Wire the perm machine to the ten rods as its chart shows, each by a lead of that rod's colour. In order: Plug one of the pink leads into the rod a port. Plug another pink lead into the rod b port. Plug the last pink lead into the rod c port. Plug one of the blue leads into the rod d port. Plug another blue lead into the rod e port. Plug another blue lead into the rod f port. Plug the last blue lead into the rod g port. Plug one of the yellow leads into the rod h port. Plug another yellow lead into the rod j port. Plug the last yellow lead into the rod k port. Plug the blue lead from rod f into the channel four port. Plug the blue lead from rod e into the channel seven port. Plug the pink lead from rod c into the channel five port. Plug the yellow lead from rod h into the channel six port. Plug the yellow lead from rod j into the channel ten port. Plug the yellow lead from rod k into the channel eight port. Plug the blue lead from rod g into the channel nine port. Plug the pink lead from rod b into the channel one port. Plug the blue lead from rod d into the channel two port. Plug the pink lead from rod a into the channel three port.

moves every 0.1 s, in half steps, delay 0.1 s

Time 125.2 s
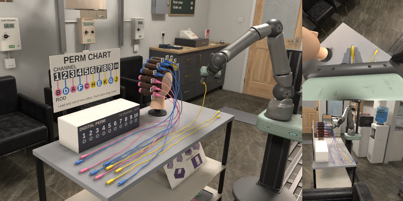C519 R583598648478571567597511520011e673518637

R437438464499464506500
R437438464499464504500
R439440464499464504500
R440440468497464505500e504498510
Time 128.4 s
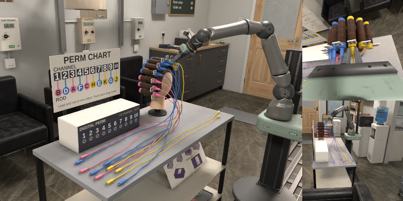C519 R539572649437570533563521575012e665521645

hold
hold
R502500500500500500510
hold
hold
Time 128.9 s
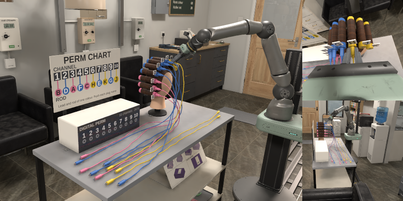C519 R539572649436569533562521575022e665521645

hold
R507492495
R520478488
R543466488500504500500
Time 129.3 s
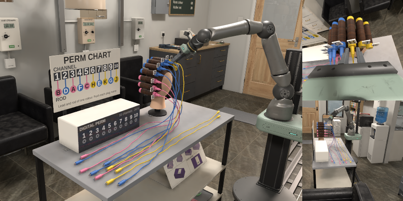C519 R541571648436569533562521575022e667520644

R566460496502512498500
R579474508504522497500
R579504521503532495500
R571536522503538495500
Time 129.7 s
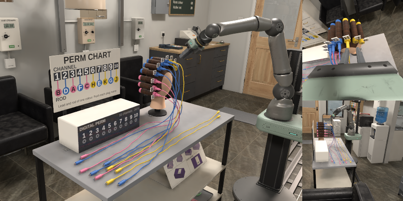C519 R555565648441569542571519568022e679516641

R564560515503538495500
R560574508503538493500
R556580504503538493500
R555582502503538493500e470510501
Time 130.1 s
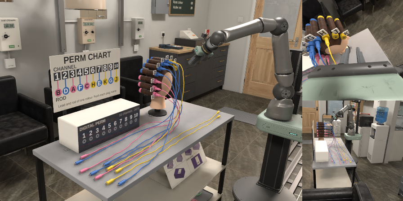C519 R569578651458570558588515545022e678516639

R555582500501538494500
R555582502501540494500
R555584499501538494500
R555584500501538494500
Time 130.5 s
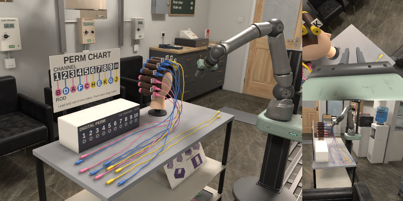C519 R581596651480571568598511517022e670519639

R555582500501538494500
R555582499499538492500
R555580500499538492500
R555580500499538494500
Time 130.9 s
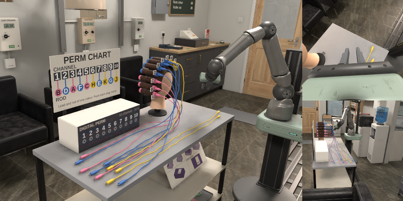C519 R594615651503571570599506489022e660523638

R555582499499536494500e450528507
R553580499497536494500
R551576501497536494500
R544564498497530496500
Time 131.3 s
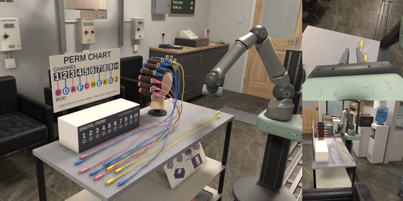C519 R606632651526571566592502461022e650530639

R532548498497522496500
R518528501498514498500
R508512501
hold
